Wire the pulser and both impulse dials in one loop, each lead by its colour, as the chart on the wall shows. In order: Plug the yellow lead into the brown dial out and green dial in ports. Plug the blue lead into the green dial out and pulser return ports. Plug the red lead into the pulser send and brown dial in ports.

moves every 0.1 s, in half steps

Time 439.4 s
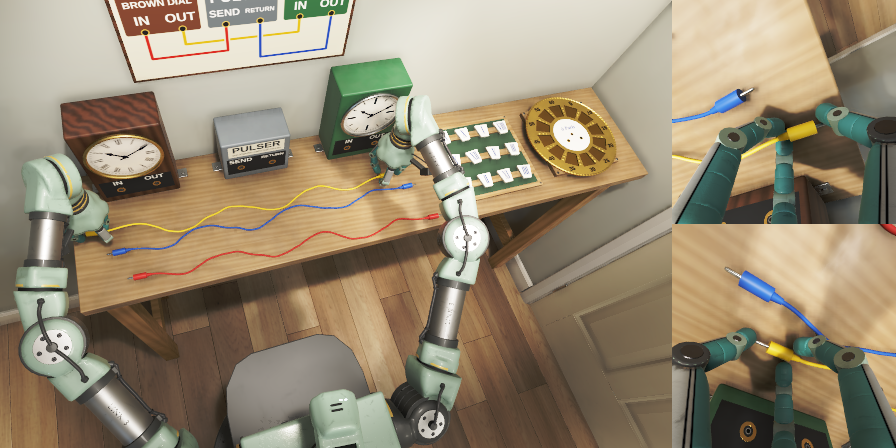C563 R568743407497600499406497466035t500461647i516509647m484509648e598703346 L407743355504600502406504466023t500542645i507496647m493496647e414706287

Rt500500499i496498501m504498501 Lm502500499
Rt500500498i496498500m504498500 Lt500495502
Rt500500498i496498500m504498500 Lm501500500
Ri496498500m504498500 Lt500495502
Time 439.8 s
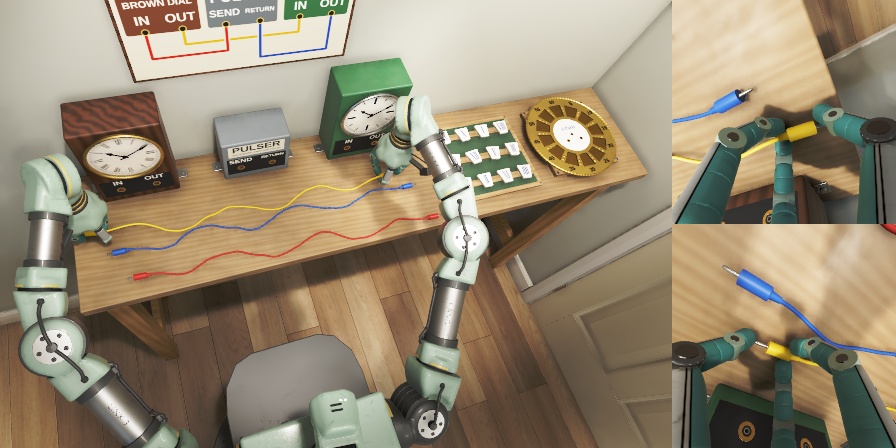C563 R568743407496600499406496466030t500461646i513507648m487507648e598703346 L406743355503600502406504466022t500540647i507496646m493496647e414706287

Rt500500501m504499500 Lt500494501m499500500
Ri496499500m505500500 Lt500494500m500500499
Ri495499500m506500499 Lt500495498m500500499
Rm506500499 Lt500499498m501500500
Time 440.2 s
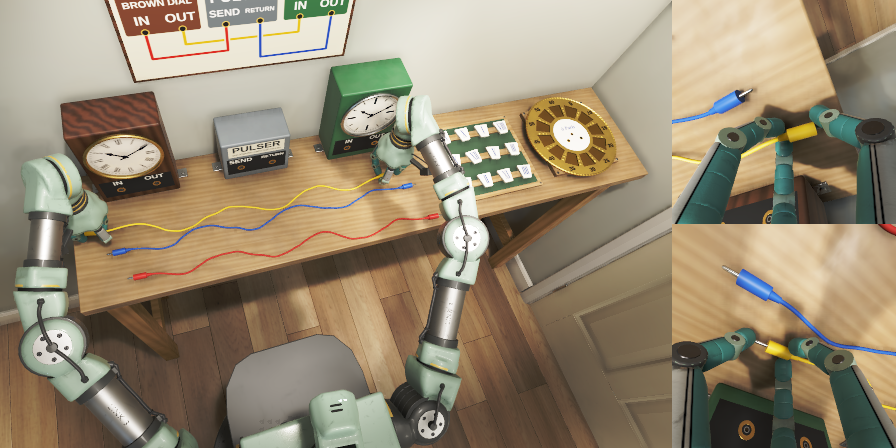C563 R568743407496600499406496466029t500460647i512507649m488506649e598703346 L406743354503600502406503466019t500536647i507496646m492496646e415705287

Ri495499499 Lt500503498
Ri497500499 Lt500505498
Lt500506499
Lt500506500
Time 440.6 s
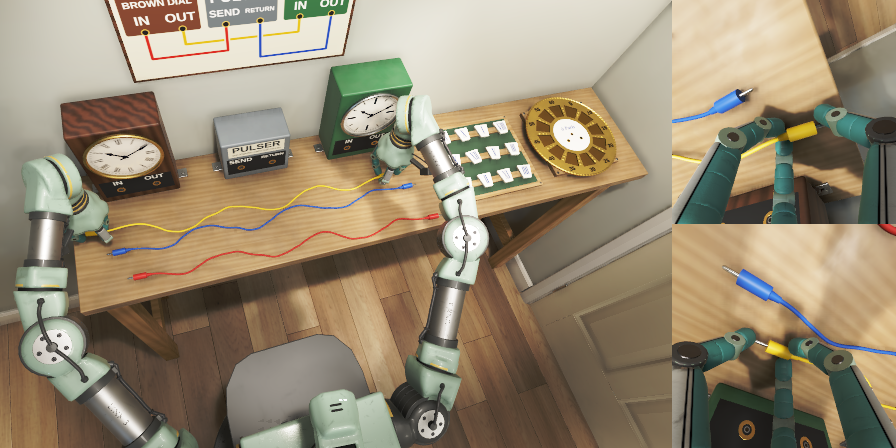C563 R568743407496600499406496466029t500460647i513507649m488506649e598703346 L406744355504600502406504466023t500542645i507496646m493496647e414706287

Lt500501501
L502500498497500504500t500497502i500500501
L502498498496500512500t500497503
L506498499493500519500t500497503i499500500
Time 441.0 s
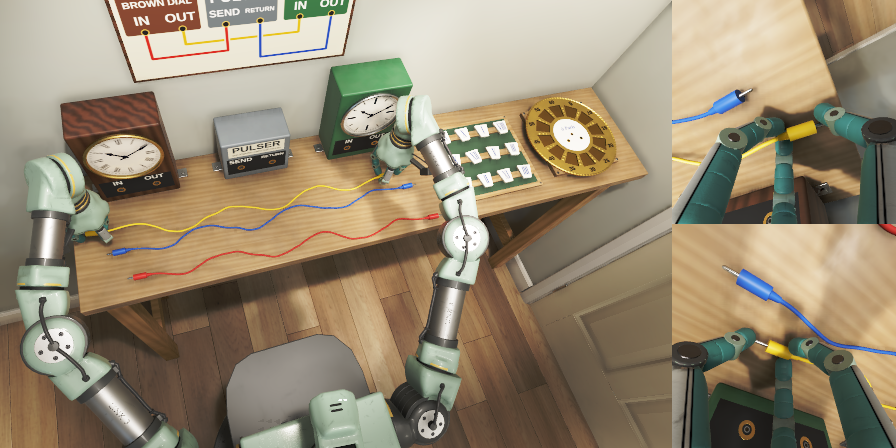C563 R568743407496600499406496466029t500461647i513507649m488506649e598703346 L406743355500600501406501466022t500541647i507496647m493496647e415705287

L508498499489500529500t500495502
L508496501488500535500t500497500i499500499
L508496501485500540500t500500499i500500499
L508494501485500540500t500502498
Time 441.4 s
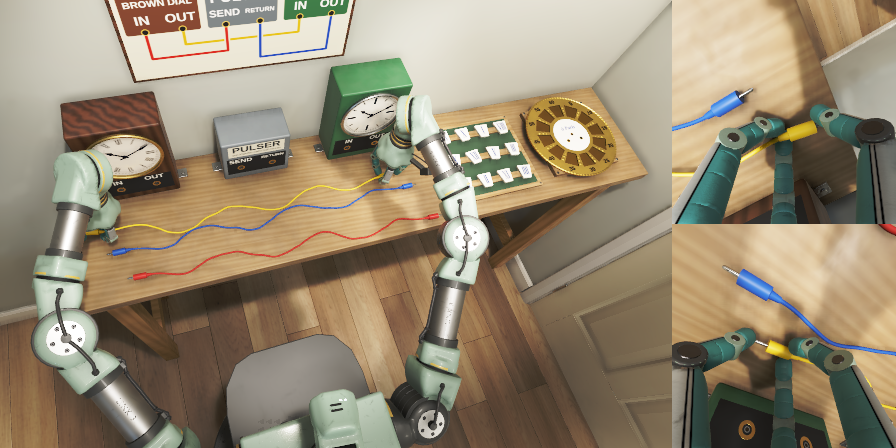C563 R568743407496600499406496466029t500461647i513507649m488506649e598703346 L407743355481598494408480467020t500538648i507496646m493496647e419702289

L508494499485500542500m500501499
L508494499487500540500
Ri497500500 L508496499487500540500i500500501
L508496501487500540500m501500500
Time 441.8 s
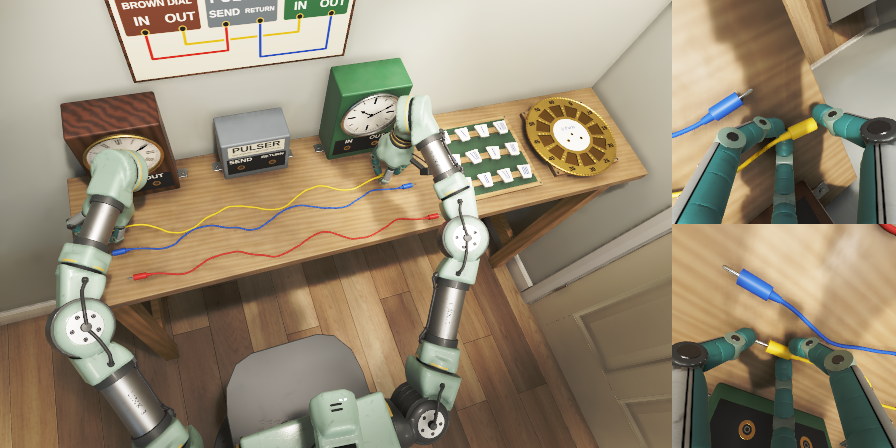C563 R568743407496600499406496466029t500461647i513507649m488506649e598703346 L407743355460590486415457469022t500539647i508496647m493496646e425699293

L508496501485500540500m501500500
L508496501486500538500
R502506498500500500500i498500500 L506498501488500535500i499500499
Ri499500500m505499498 L504498501491500527500
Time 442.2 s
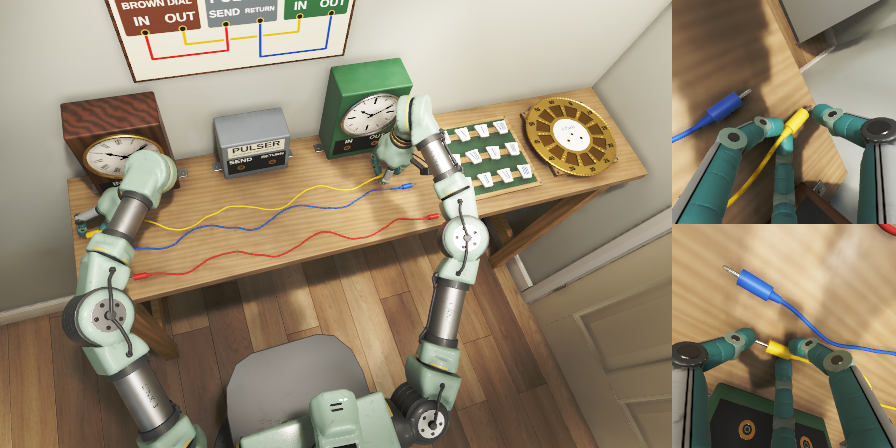C563 R568743407496600499406496466029t500461647i512507650m488507649e598703346 L408742355442579479426438473022t500539647i507496647m493496646e432697297

L502498498
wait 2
Rm505499499
Ri500501500
hold
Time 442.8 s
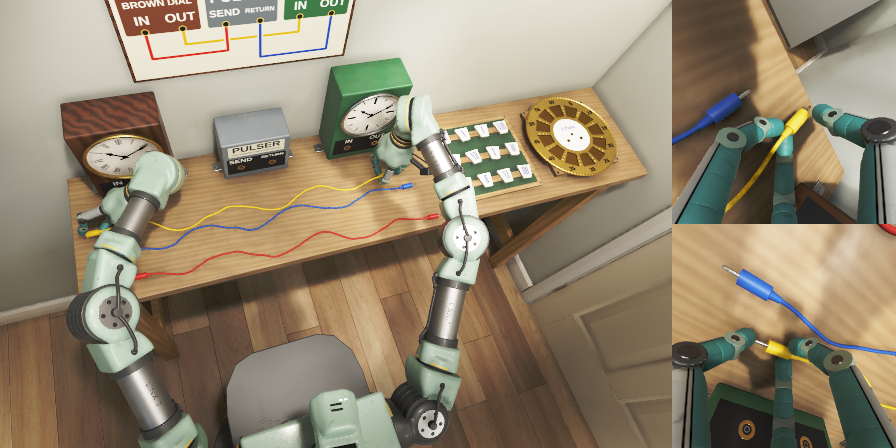C563 R568743407496600499406496466029t500461647i513507649m489506650e598703345 L408742355438575478429434474022t500539647i507496647m493496646e434697298

hold
Rm504499499
Rm503499499 L500496500
hold
hold
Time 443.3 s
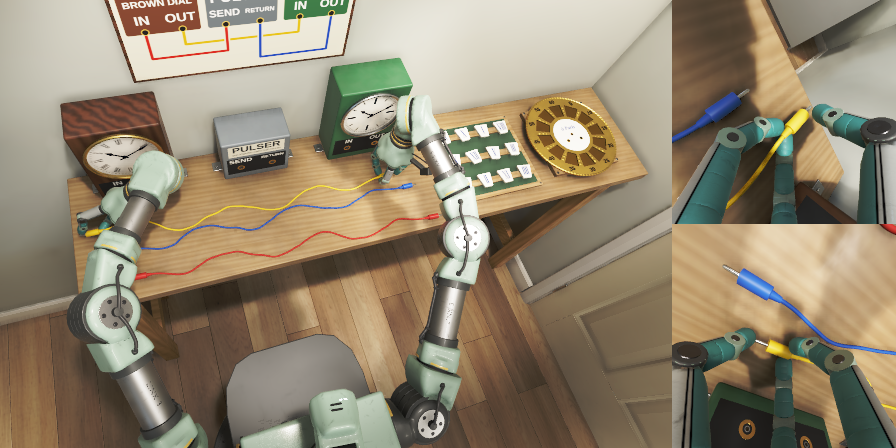C563 R568743407496600499406496466029t500461647i513507649m489506650e598703345 L408742355438576478429434474022t500539647i507496647m493496646e434697298

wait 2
Ri501502500m498503500
Ri503503501m497504500
Ri504503500
Rm497503500
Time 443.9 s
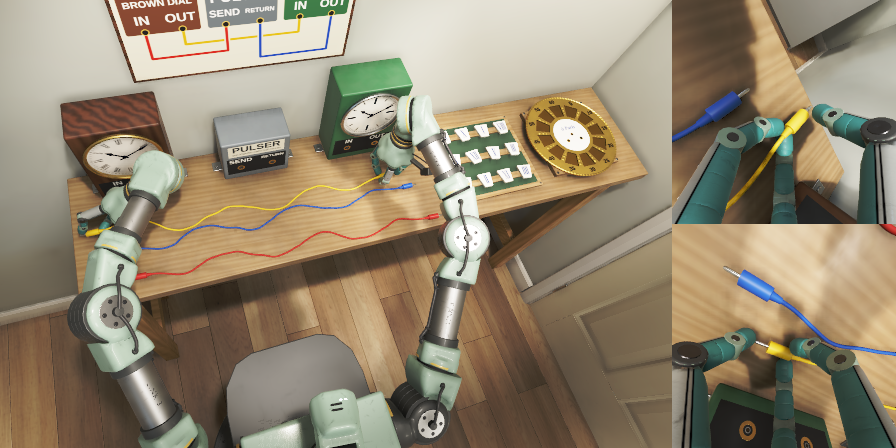C563 R568743407496600499406496466031t500461647i513508649m487508649e598703345 L408742355438575478429434474022t500539647i507496647m493496646e434697298

Ri506502501m495503501
Ri508503502m493504502
Ri509502503m491504503
Ri507501503m492502503
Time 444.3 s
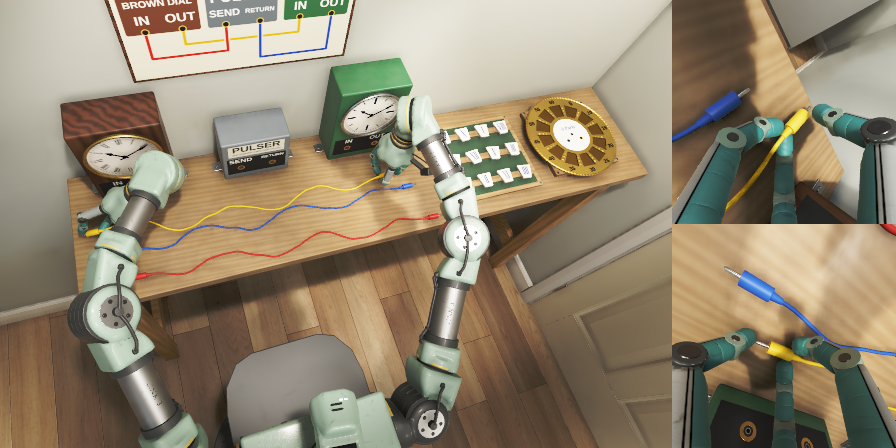C563 R568743407496600499406496466035t500461647i516509649m485509649e598703345 L408742355438575478429434474022t500539647i507496647m493496646e434697298

Ri505499502m493501502
hold
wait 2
R500470498
R498440498
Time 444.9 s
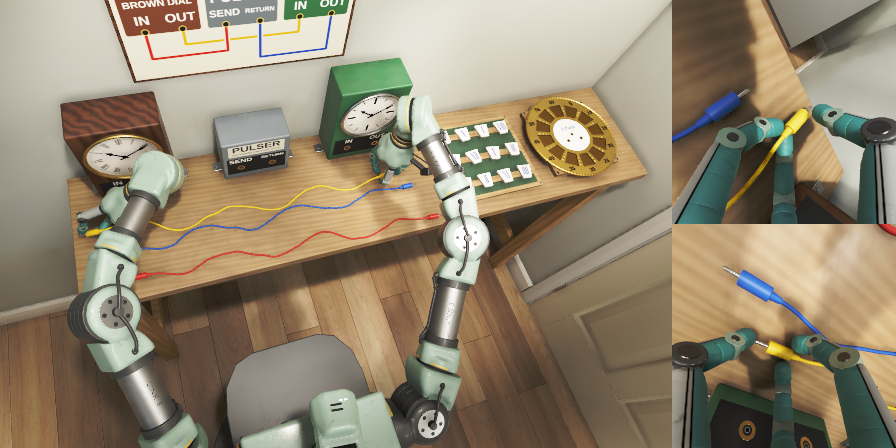C563 R568743407496600499406496466038t500461647i518508650m481509650e598703345 L408742355438575478429434474022t500539647i507496647m493496646e434697298

R496436497i498501500m503500500
R497456493i498503499m503500498
R499482494i500504499m501501499
Ri503503499m498502499
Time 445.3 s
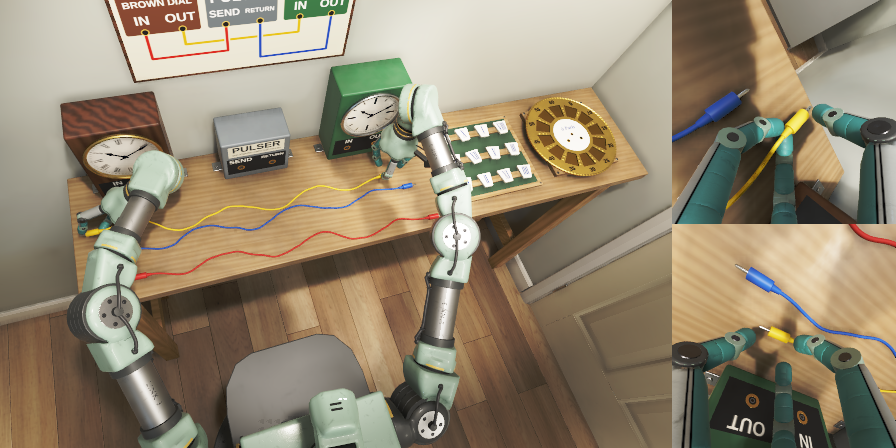C563 R568735407496600499406496466038t500461647i518510649m482510649e592699344 L408742355438575478429434474022t500539647i507496647m493496646e434697298

Ri502501499m498501499
Ri500500499m499501499
Ri499499499m501500499
R497504493500498500500i499499499m501500499
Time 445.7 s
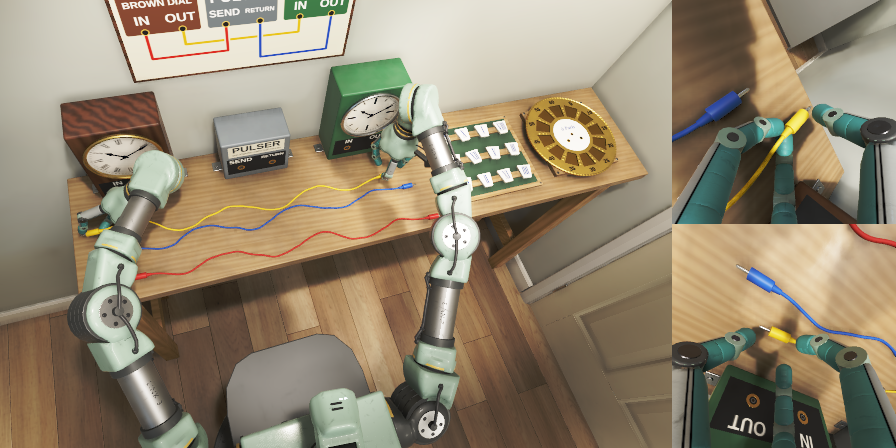C563 R568735407496600499406496466040t500461647i519511648m481511648e592699344 L408742355438575478429434474022t500539647i507496647m493496646e434697298

R493516491500494500500i499500499
R489528490500492500500i499500499
R491534490500492500500m500500499
R493534493
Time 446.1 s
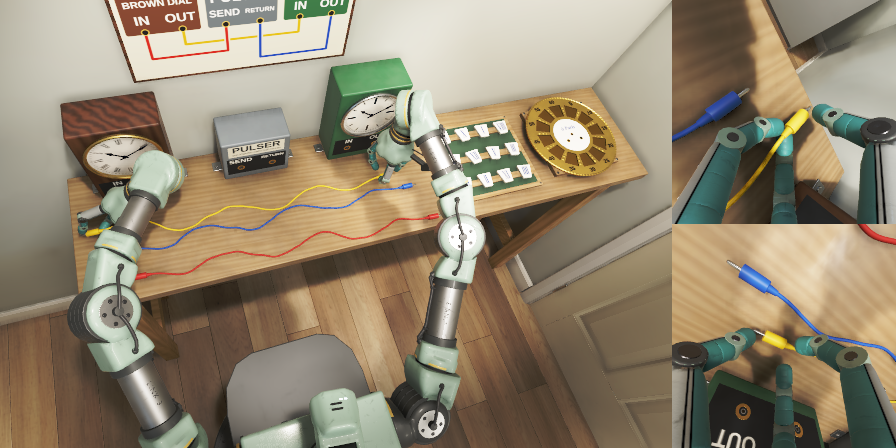C563 R566739406496600498407496463038t500461647i518510647m482511647e595700345 L408742355438575478429434474022t500539647i507496647m493496646e434697298

R497528495
R499522496
R499516496
R499512496
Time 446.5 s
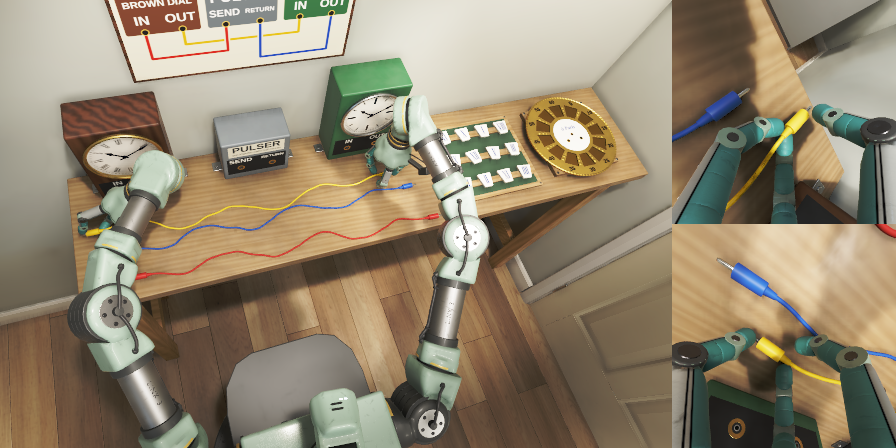C563 R566743406496600499408496462038t500461647i518510647m482511646e598703345 L408742355438575478429434474022t500539647i507496647m493496646e434697298

hold
hold
hold
Ri496498501m504498501
R498504498498500502500t500501500
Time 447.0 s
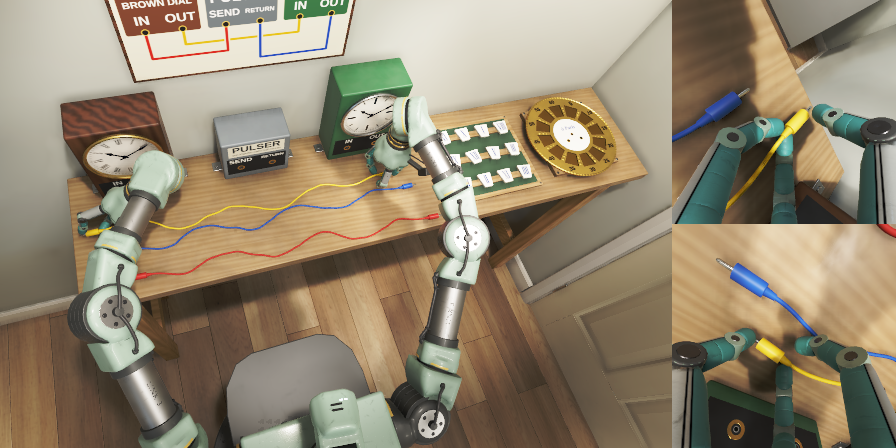C563 R566743406497600499408496462038t500461646i518510647m482510647e598703345 L408742355438575478429434474022t500539647i507496647m493496646e434697298

hold
Ri496498500m504498500
Ri497498500m504498500
Rt500501501i497497500m503498500
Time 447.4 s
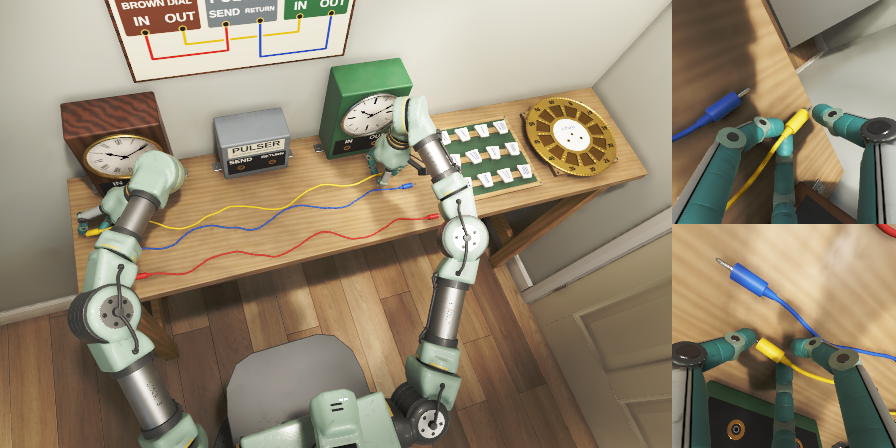C563 R566743406496600498407496462031t500461646i513508648m487508647e598703345 L408742355438575478429434474022t500539647i507496647m493496646e434697298

Ri497497500m504498500
Rt500502501i497497500m504497499
Ri496498500m505497499
Ri495498499m503498499
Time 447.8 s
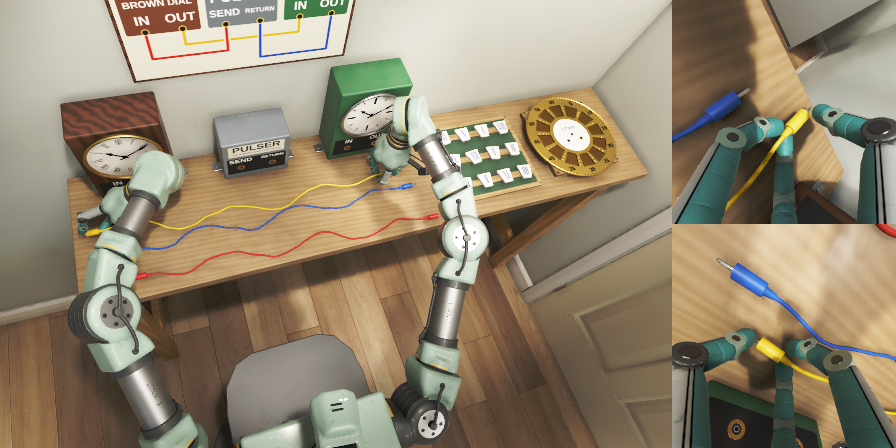C563 R566743406497600499407496462025t500461647i510505648m491505647e597703345 L408742355438575478429434474022t500539647i507496647m493496646e434697298

Rt500502500i494498498m503498499
Rm503497499
Rt500502499i495498497m505496498
Rt500501499i497499498
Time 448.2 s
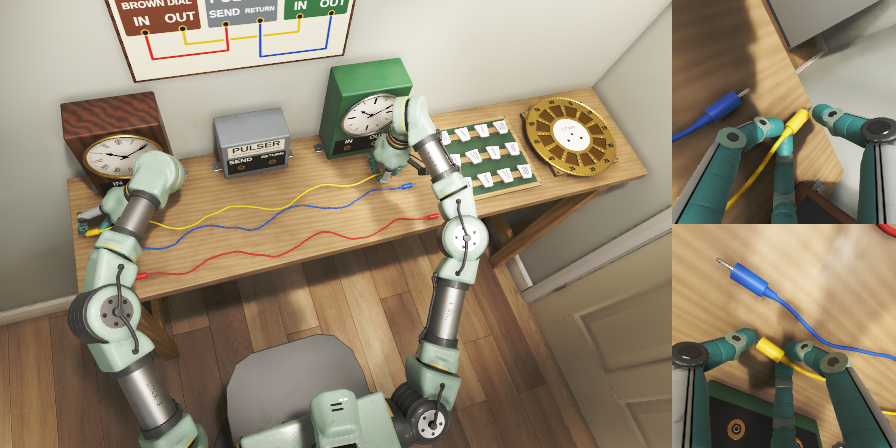C563 R566743406497600499407496462022t500461647i507504647m492504647e597703345 L408742355438575478429434474022t500539647i507496647m493496646e434697298

R499504496500500498500t500501499i498499498m506496497
R499502496504500490500t500502499
R497500495507500481500t500503500i500499499m505497497
R495498495511500471500
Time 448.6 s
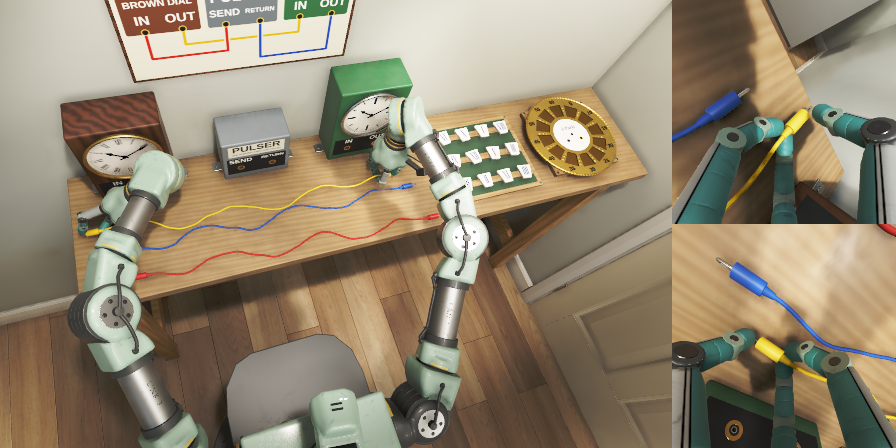C563 R566743406501600500407501462019t500461646i507504646m495503646e597702345 L408742355438575478429434474022t500539647i507496647m493496646e434697298

R495496495514500466500t500500501i501500500m497501500
R495494495516500462500t500499501i500500501m497502501
R495494495517500460500t500499501
R495494493517500460500i499499501m500501501
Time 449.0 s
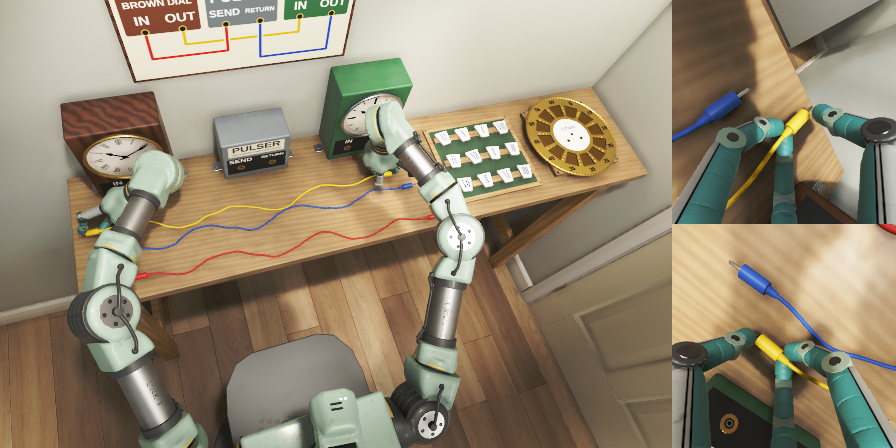C563 R566743406521597509410523463022t500461647i507504647m493504646e594699344 L408742355438575478429434474022t500539647i507496647m493496646e434697298

R493496493517500460500
R495496495517500460500
R493496495517500460500
R495496495517500460500i500500499
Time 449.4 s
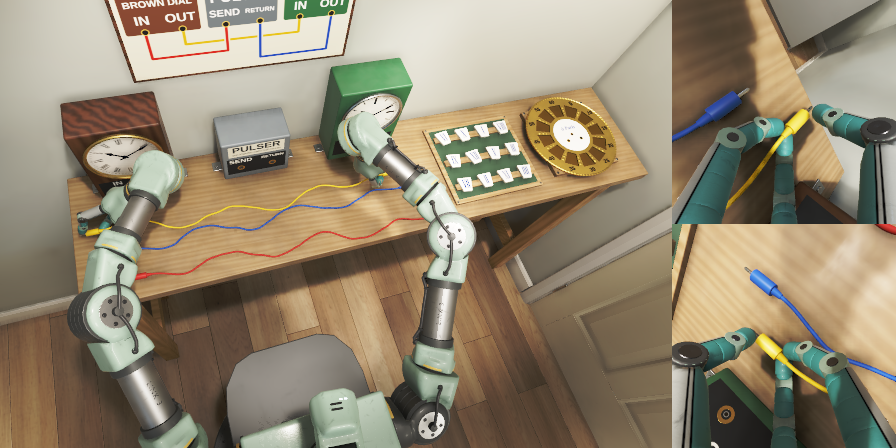C563 R565743406542589518418546467022t500460647i507504647m492504647e588696343 L408742355438575478429434474022t500539647i507496647m493496646e434697298

R495496495516500462500
R495496495514500468500
R497496495510500475500
hold
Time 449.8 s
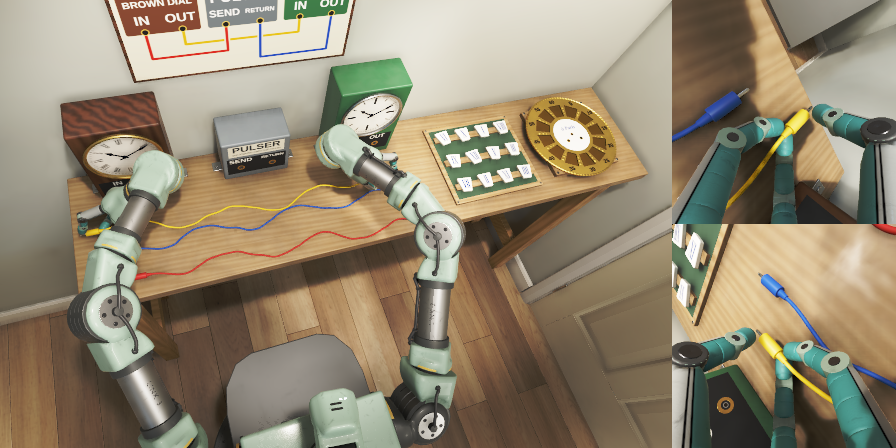C563 R565742406559577524428563471022t500460647i507504647m492504647e582694342 L408742355438575478429434474022t500539647i507496647m493496646e434697298

hold
R500498498
hold
hold
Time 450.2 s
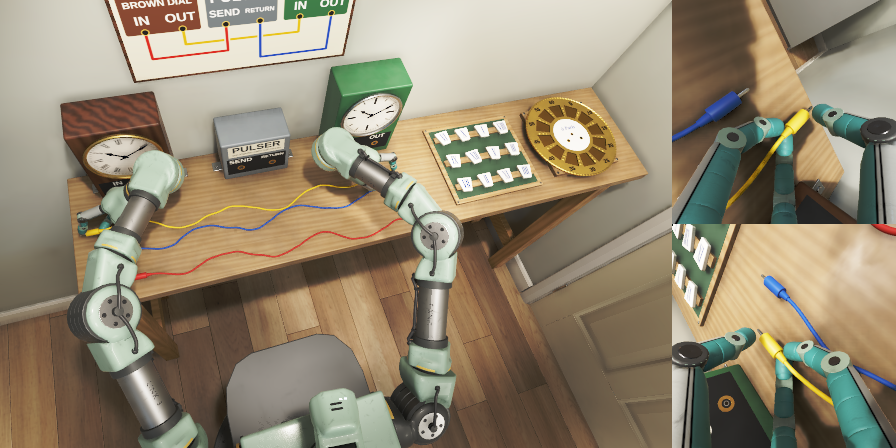C563 R565742406561575525430566472022t500460647i507504647m492504647e581694342 L408742355438575478429434474022t500539647i507496647m493496646e434697298

hold
hold
R500496498
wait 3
R500496498500498500500t500506500i501501500m499500500 L501498496500502502500t500495500i501499500m499499500
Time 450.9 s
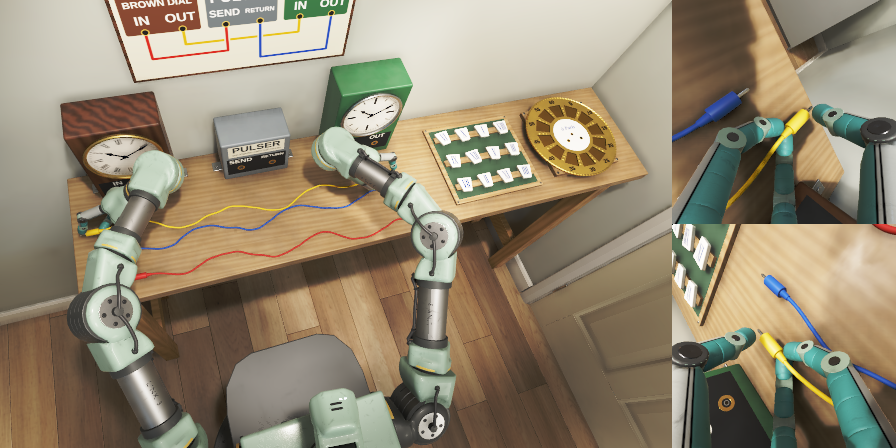C563 R565742406561576525430566472022t500461647i507504647m492505647e581694342 L408742355438575478429434474022t500539647i507496647m493496646e434697298

L501496496500504502500
R500494498500498502500t500506500i501501500 L499496496500506502500t500495500
R502494498500498502500t500506500 L499494496500506502500t500495500
Rt500506500 L498496498500506502500t500495500
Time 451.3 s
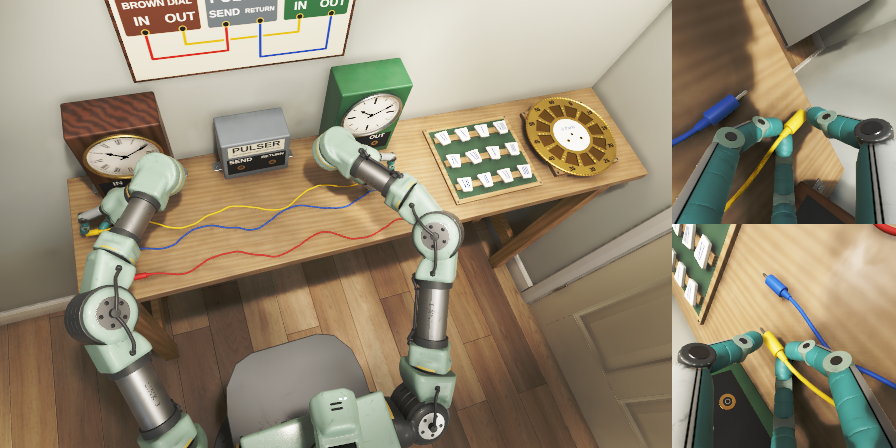C563 R565741406560576526430565471018t500469647i508505647m492505647e581694342 L407742355437575480429433477019t500532647i508495647m492495647e433697297

R500496498500498500500t500506500 L500494498t500495500
R500496498t500506500 Lt500495500
Rt500506500 Lt500495500
R501494496t500506500 L501494496t500495500
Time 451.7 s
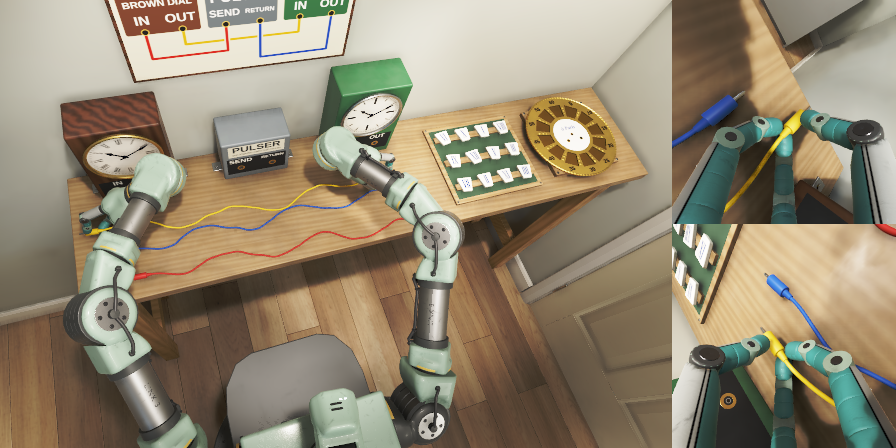C563 R565741406560576526430565470013t500476647i508505647m492505647e582694342 L407741355436574481429433478015t500526647i508495647m492495647e433696297

Rt500506499m500500499 Lt500495500
R501494496t500506499 Lt500495500
Rt500506500 L500496498t500495500
R500494498t500503500 L500496498t500495500
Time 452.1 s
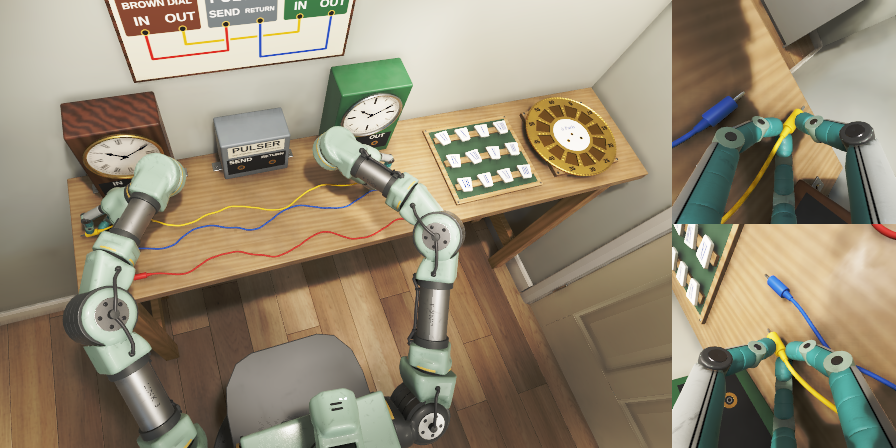C563 R565741406560576526430565470009t500483647i509506647m491505647e582693342 L407741355436574481429433478011t500520647i508495647m492495647e433696296

R500494498t500502499i495496497m505497498 L502494498t500495500
R497488495500492498500t500504497i490493494m510495495 L509488497500508502500t500499500i500501500
R495482493503482496500t500507496i488492492m512493493 L516482499499518506500t500497498i495504497m505503497
R492474488503470492500i489494493m510495494 L525472498499530508500t500495497i491506495m509506495
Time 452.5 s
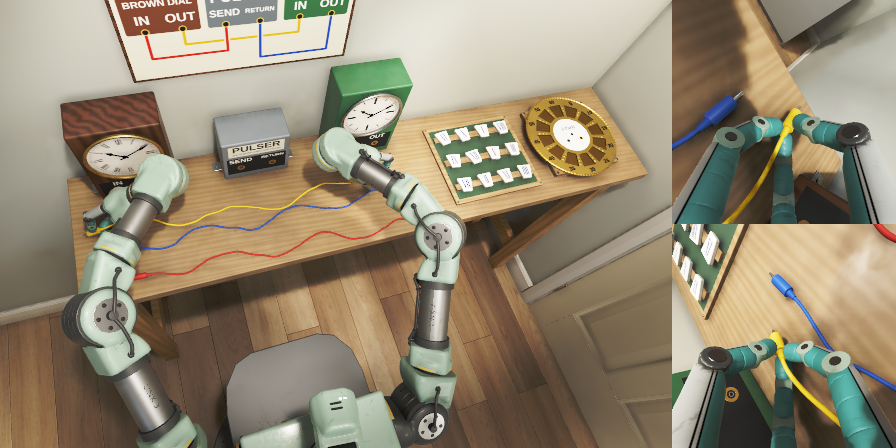C563 R564739405559575530433566467005t500483646i506504645m494503645e582692341 L409739355434573484429432482008t500518646i508495646m493495646e433695296

R489468484505462493500t500508497i490494494m510495494 L531468497498538510500t500492496i488507493m511507493
R487466482506458491500 L535464498498544510500
R487466482508458491500t500506497 L537468496500546510500i491505495m509505495
R487472480508456491500 L537470494500548510500i492506495
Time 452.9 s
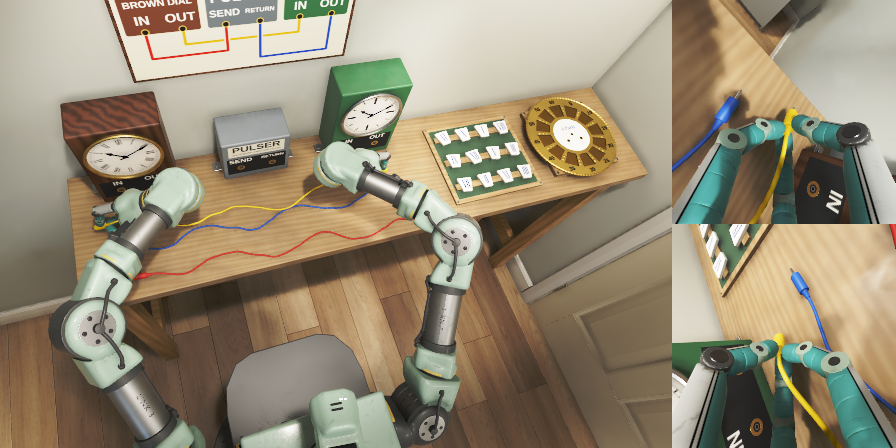C563 R562734403554571545445571455002t500485645i505503645m495502645e588688338 L414734356428569500431428500002t500516645i504497645m495498644e431690291

R489474478508456491500t500506497 L538476492500548510500
R490480476510456491500 L538478490502546511500t500494498i492505495
R490480476509456493500i491495495 L538482490502546511500e470498471
R490484474509456493500 L538484490504546511500
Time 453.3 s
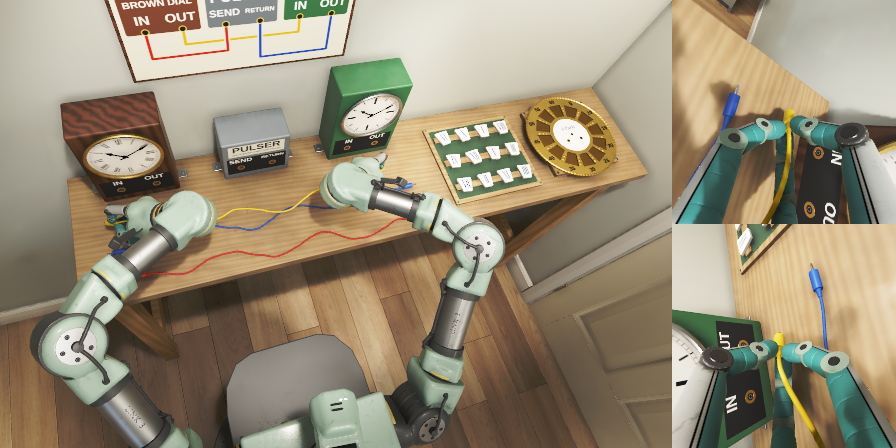C563 R560731400544566562461575447002t500485645i505503645m495502645e597686335 L420731355426564521438423517001t500515645i505497645m496498645e427687284

R492486474509456493500 L537486488502546511500m508504495
R492488474509456495500 L537488488505546509500t500494497i491506494
R492488474511456496500 L537488488505546509500
R492492476511456496500 L536490490507546509500
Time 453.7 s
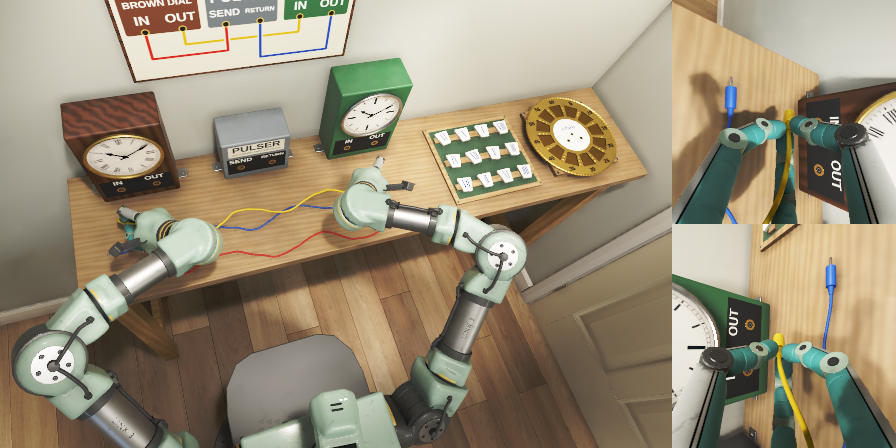C563 R558729397529561574478579443002t500485645i505503645m495502645e607686332 L426729354431560541449420530001t500515645i505497645m496498645e421687278

R489494478513456496500 L538492492507546509500
R489496482511456498500 L535496496507546509500
R488498486511456498500 L535498500507548507500
R486502489510456500500 L534504506507548507500
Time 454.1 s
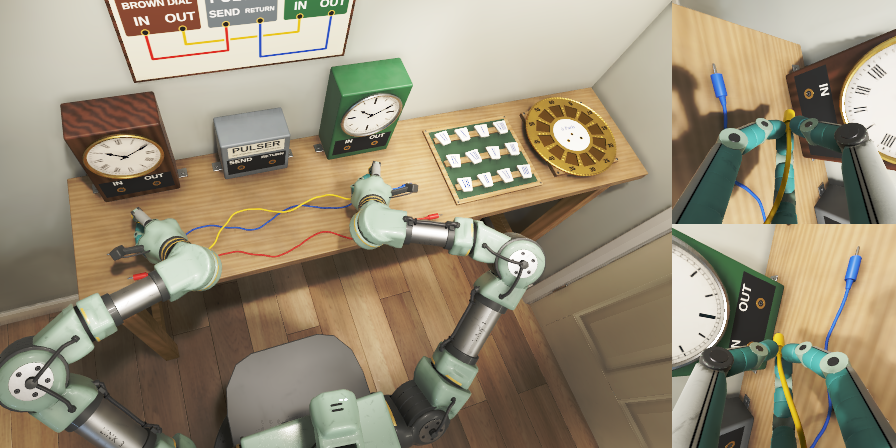C563 R556729394510556583493583445002t500485645i505503645m495502645e617690330 L432728355442554560462416539001t500515645i505497645m496498645e415690273

R485506495512456500500 L535508510507548505500t500495498i493505495m507503496
R481512503512456500500 L531512519509546506500t500496499i494504497m505502498
R479516515512456500500 L528516529509546506500
R476520533512460502500 L515520543509544506500
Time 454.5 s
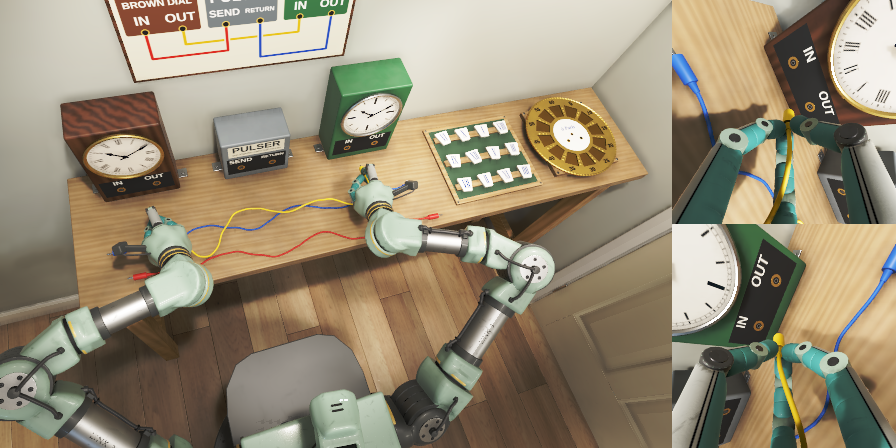C563 R552731396489550586506587451002t500485645i505503645m495502645e626698330 L438731359458550576476413543002t500515646i505497646m495498645e409696271

R476522549510464502500 L503522555510540504500m506503497
R479522555508472501500m509496495 L490522559508532503500t500495498
R484516550506478501500 L485518552506524501500i493504496
R490510533 L488510533
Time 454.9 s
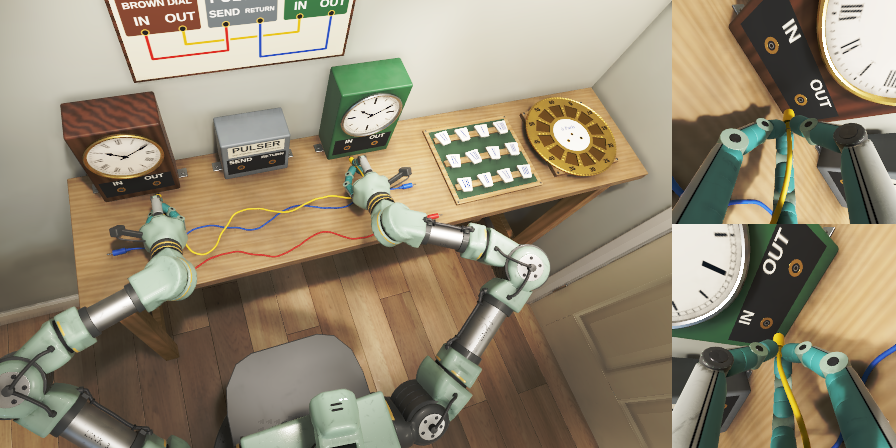C563 R548735404475546585513589456001t500485645i505503645m495502645e630707333 L437734369472546584485411544002t500515646i505497646m496498645e403706271

L493502515
R500498502502498502500 L499498504502502500500
hold
R500498498
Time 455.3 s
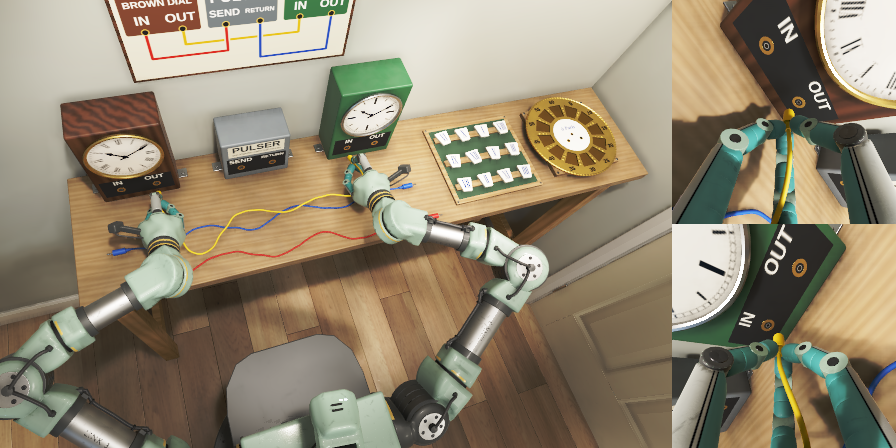C563 R547735405473546585513589456001t500485645i505503645m495502645e630709333 L437735370473545585486411543002t500515646i505496646m495498645e402708271

L500498498
R500494502508500501500 L498494498506502501500
R501488504519498505500 L496488501513506504500
R501486506523498506500 L495486503515508505500
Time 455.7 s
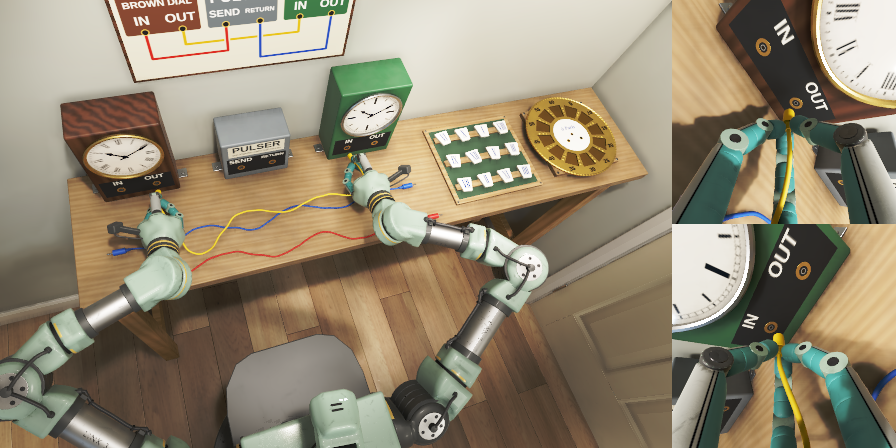C563 R547734406472542586513591460001t500485645i505503645m495502645e631710334 L437734370474543586487410541002t500515646i505496646m495498645e402709270

R501488504517498505500e506512501
R498494502 L498494502506504501500
R498498502 L498496502
R495498503502500500500 L499498504
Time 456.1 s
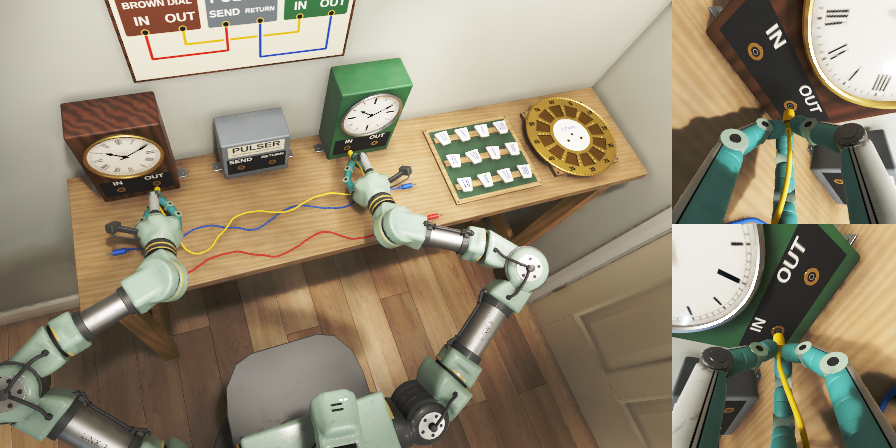C563 R547733407471535589511594467002t500485645i505503645m495502645e632711334 L436733371476538589490408537001t500515646i505496646m495498645e400711269

R497500506 L499498506
R497498506i490495494 L501500508
R497498506 L499498508
R497498504
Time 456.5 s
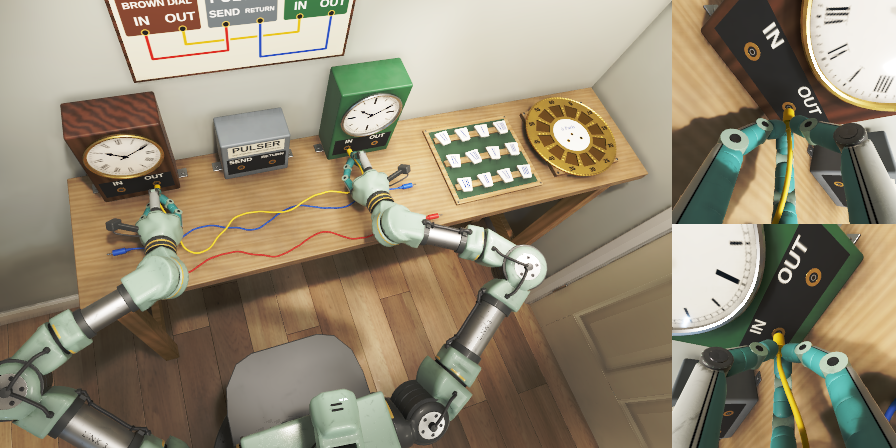C563 R547734408471535589511594467002t500485645i505503645m495502645e631711334 L436733373476538589490408537002t500515646i505496646m495498645e400712270

R498502502 L498502502
R500504500 L498506500
R500508500 L498510500t500495498i493505496m507503496
R500510500 L498510500t500494497i492506494m508504495
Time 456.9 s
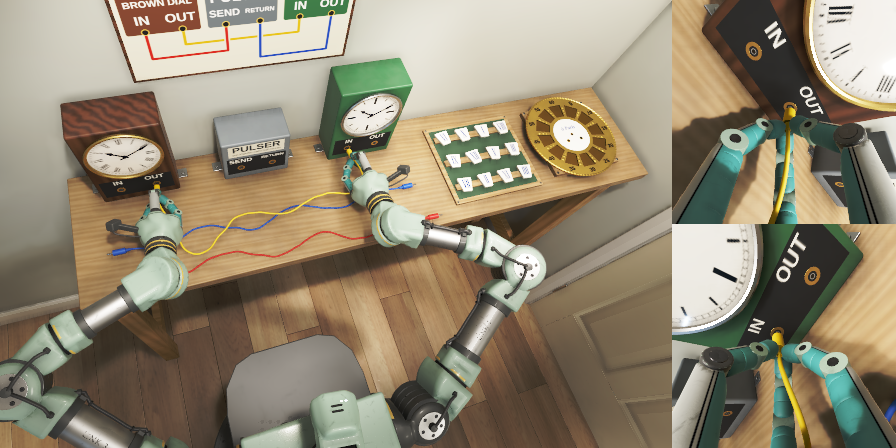C563 R547734408471534589511594467001t500485645i505503645m495502645e631712335 L436734373476538589490407537001t500515646i505496646m496498645e400712271

R500510500 L498512500t500493497i491506494m509504495
R500510500 L498512502i490507493m510505494
R500510502 L498512502
R500510502 L498510502
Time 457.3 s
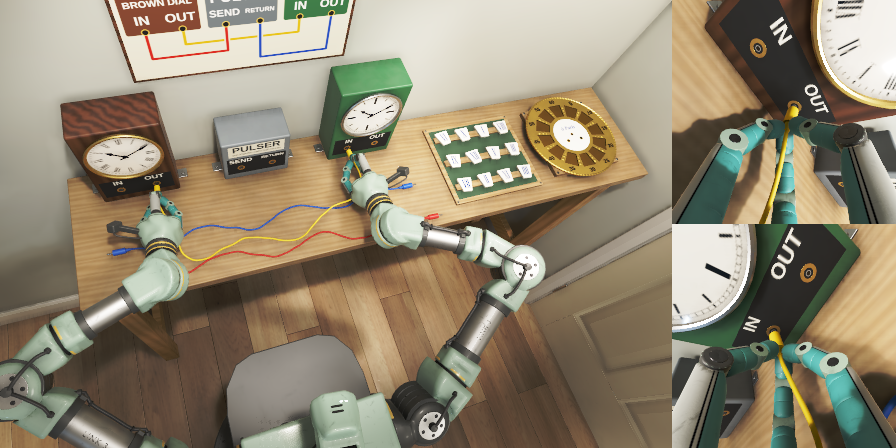C563 R547736408471534589511594468001t500486645i505503646m495503645e631713335 L436736373476538589490407536001t500514645i505496646m496498645e400713271

hold
hold
hold
hold
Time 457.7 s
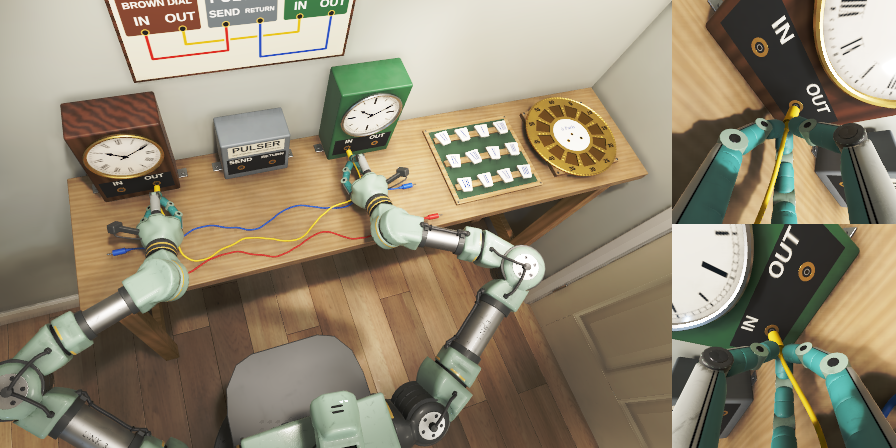C563 R547736408470534589511594468001t500486644i505504646m495503646e631713335 L436736373476537590490407536001t500514645i505496646m496498646e400714271

R497502504t500510496i485490490m515491490 L499504504t500489495i484511488m515508489e503496505
R497502508t500514493i480487485m520488485 L499504508t500485492i479513483m520511484e505496507
R496502512i480487484m520488484 L500504512i479514483
R495504515t500514493 L497506516
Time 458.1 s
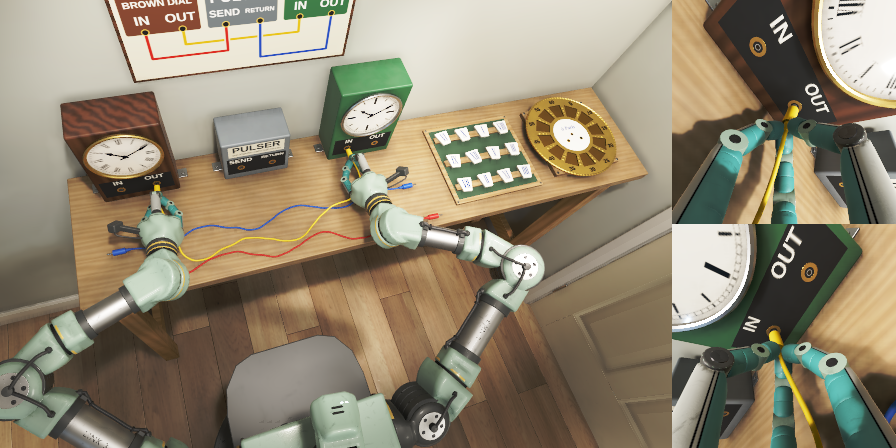C563 R546736409470533589510594468000t500487644i504503646m495502645e631713335 L436736373476537590490407536000t500513644i504495646m496498645e400713271

R495506517i480488484 L497508520m520511485
R495508519 L495506519
R494508523 L492508521
R494508525 L490508523
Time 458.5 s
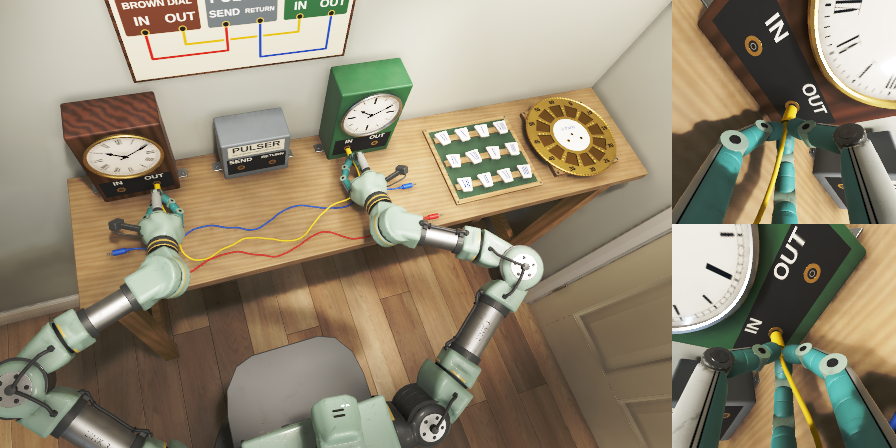C563 R546735410470533590510594468000t500488643i504504646m495503645e630713336 L436735374476537590490407536000t500511643i502494645m496499645e401713272

R493510527 L490510525
R493510527 L488510524
R493510527 Lt500491496i489514489m517506488
Rt500511495 Lt500495499i494512494m512503493
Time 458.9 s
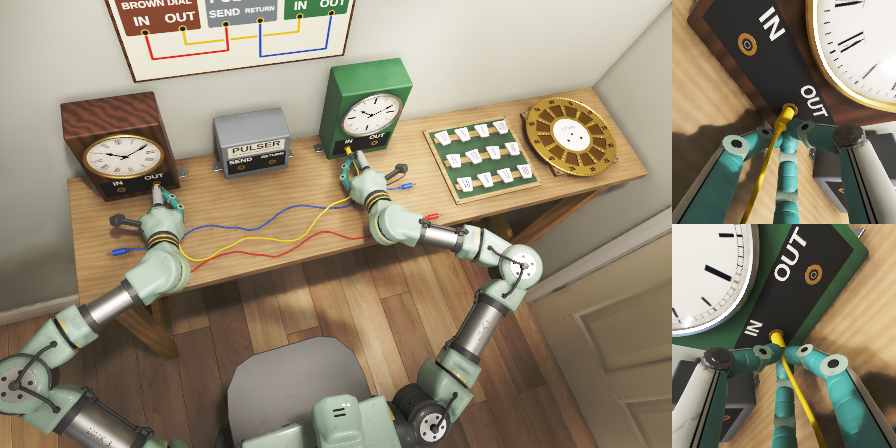C563 R546736411470533589510594468000t500489642i503506646m495504645e629713336 L436736377476538590490407536001t500511644i496492643m496503644e402714274

Lt500507503i505507503m498494502
Lm499494502
Li503508503
Lt500495498i498510496m508499497
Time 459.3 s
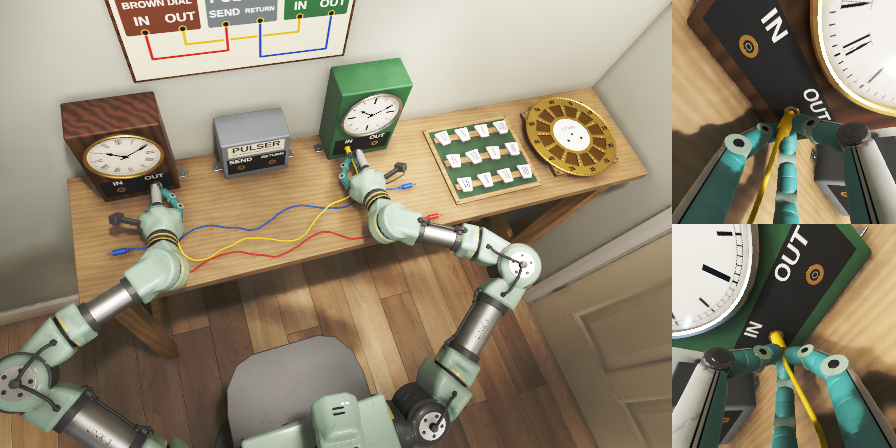C563 R545736411470533589510594468000t500490642i503507646m495504646e629714337 L435737378476538589490407537006t500518646i502492648m492500646e401714274

Lt500487495i487514488m517505491
Lt500481491i479518480m524509483
Li480518481
hold
